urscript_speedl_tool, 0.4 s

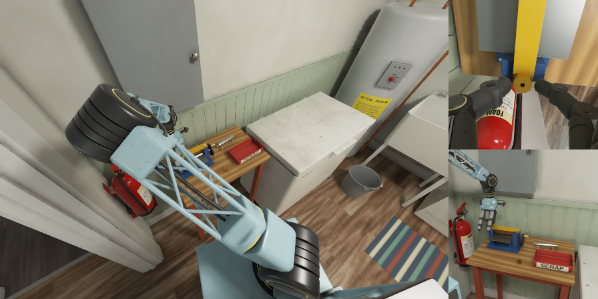R -272 755 635, -1 100 0, 60 0 -80, 31, tips 0 -28 176, 30 122 160, 0 26 178, -30 122 159. Camera 916, 0 75 67, 100 0 0

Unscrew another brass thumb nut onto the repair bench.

speedl(in_tool([0.000, 0.000, 0.001, -0.01, 0.00, 0.49]), a=5)
rq_move(216)
set_thumb([0.000, -0.007, 0.000])
set_index([0.000, 0.000, 0.000])
set_middle([0.000, -0.013, 0.000])
set_ring([0.000, 0.000, 0.000])
